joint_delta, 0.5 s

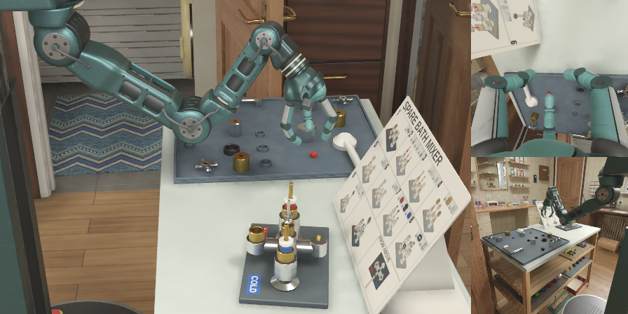R joints 6 49 98 -15 -101 -160, 627 -83 159, 17 2 -99, -83 55 -13, 54, tips 0 -35 152, 31 18 152, -30 17 152. Torso joints 557. Base. Camera 382 -1628 956, 4 87 -48, 100 -5 -1

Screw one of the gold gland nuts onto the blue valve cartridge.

R375490439480597542501t500500500i499500500m501500500 B500500500
